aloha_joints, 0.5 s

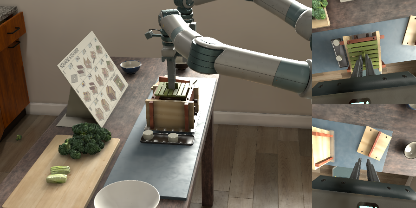R joints 114 43 -107 91 -73 89 46, 644 -287 164, 0 0 -100, 0 -100 0, 20. L joints 105 12 -94 78 104 -92 -114, 653 1 167, 0 0 -100, 0 -100 0, 10. Torso joints 629. Base. Camera 303 1793 976, 20 -88 -44, -98 -20 -5
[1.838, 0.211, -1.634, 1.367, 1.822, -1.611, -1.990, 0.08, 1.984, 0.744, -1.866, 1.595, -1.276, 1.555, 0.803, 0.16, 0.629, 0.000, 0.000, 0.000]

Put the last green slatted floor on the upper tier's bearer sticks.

[1.818, 0.214, -1.639, 1.379, 1.804, -1.595, -1.983, 0.00, 1.984, 0.744, -1.866, 1.595, -1.276, 1.555, 0.803, 0.16, 0.629, 0.000, 0.000, 0.000]
